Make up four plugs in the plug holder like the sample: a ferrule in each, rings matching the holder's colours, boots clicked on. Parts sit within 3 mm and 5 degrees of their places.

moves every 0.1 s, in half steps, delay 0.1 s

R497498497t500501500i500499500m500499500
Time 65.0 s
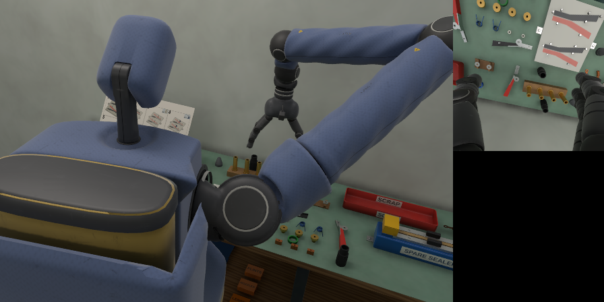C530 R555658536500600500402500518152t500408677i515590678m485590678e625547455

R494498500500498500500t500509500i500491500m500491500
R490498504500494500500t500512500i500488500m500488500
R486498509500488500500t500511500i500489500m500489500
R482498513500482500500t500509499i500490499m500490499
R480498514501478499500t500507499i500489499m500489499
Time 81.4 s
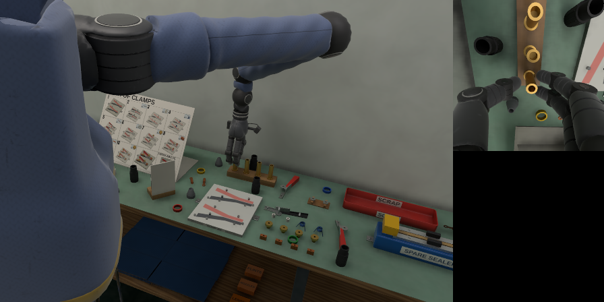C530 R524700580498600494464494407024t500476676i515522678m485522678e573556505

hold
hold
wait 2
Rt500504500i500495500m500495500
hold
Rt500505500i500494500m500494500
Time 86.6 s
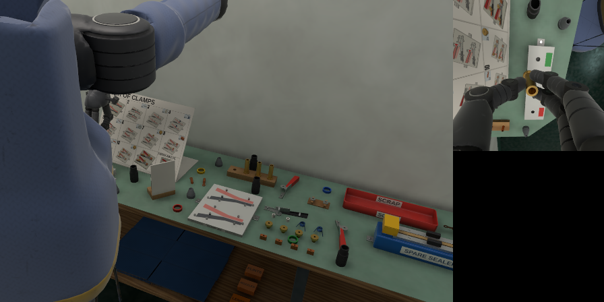C530 R388675575498600493464493407003t500485676i515511677m485512678e488549565

R371500522e381510518
R376510518501500501500e384514512
R386514519
R405520516
R434530510
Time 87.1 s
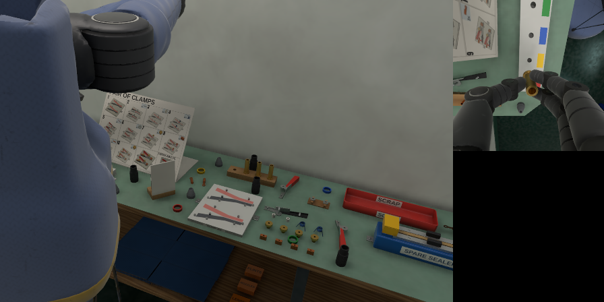C530 R354677581498600493464493407003t500485676i515511677m485512678e455552569

R458538506
R482538502
R494532500
R500518497
hold
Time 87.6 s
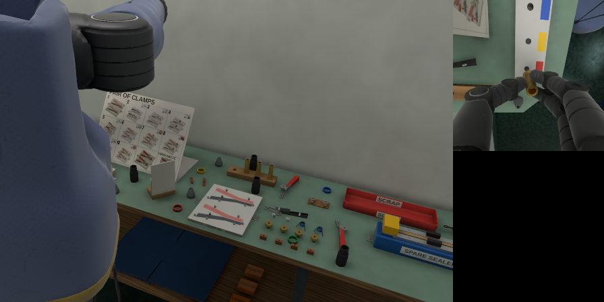C530 R344687583498600493464493407003t500485676i515511677m485512678e444560568

hold
R499508499501500501500
R499522501
R500526500501500501500
R499520499
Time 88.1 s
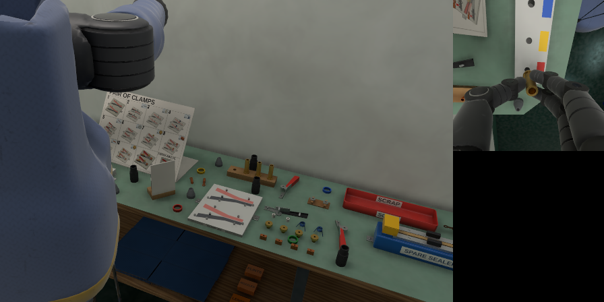C530 R344691584497600494464493407003t500485676i515511677m485512678e444562568

hold
R497500497
hold
hold
R500502497
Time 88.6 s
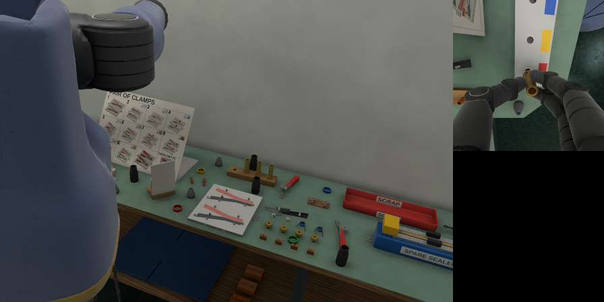C530 R343694584496600495464494407003t500485676i515511677m485512678e444564568

R500506497
R499508499
R499506499
R500506497
R500508497
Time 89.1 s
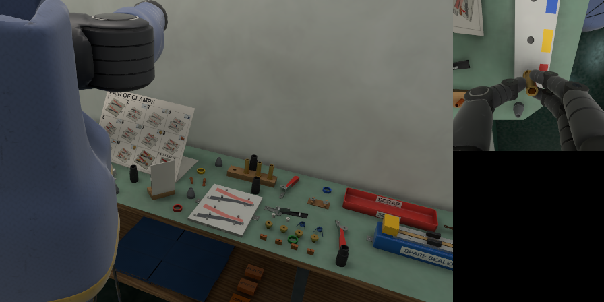C530 R344696584496600495464494407003t500485676i515511677m485512678e444565568

R500510497e496506499
R500512497e496510499
R499510499e493510499
R497508497e493510499
R497506497e493508499
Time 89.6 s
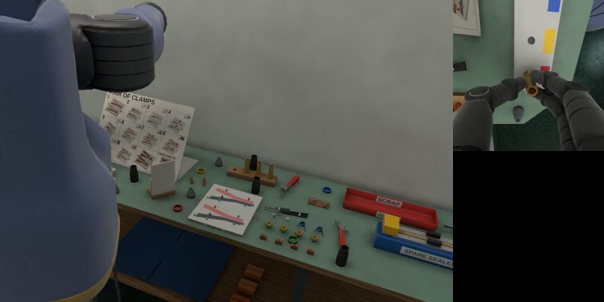C530 R344699584496600494464494407003t500485676i515511677m485512678e443567568

R500504497
R499500499
hold
hold
hold
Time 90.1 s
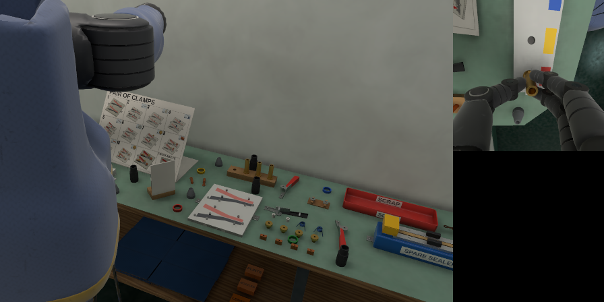C530 R344701584496600495464494407003t500485676i515511677m485512678e443568568

Rt500509496i500494497m500493497
Rt500503498i500499499m500498498
Rt500497500i500505500m500504500
Rt500495501i500507501m500506500
Rt500495501i500507501m500506501
Rt500496501i500506501m500505501
Rt500499500i500502500m500502500
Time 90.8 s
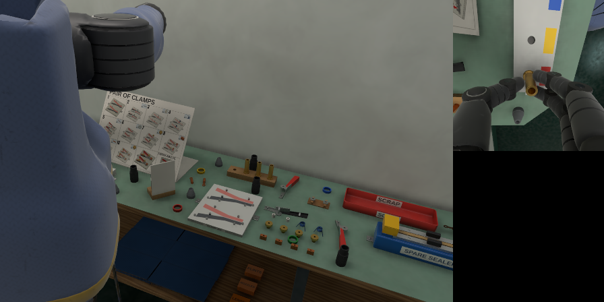C530 R344701584496600495464494407013t500481676i515517678m485517678e443568568

hold
Rm500499500
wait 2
R500476497t500496500i500503500m500504500
R500454497
R500442497i500503500
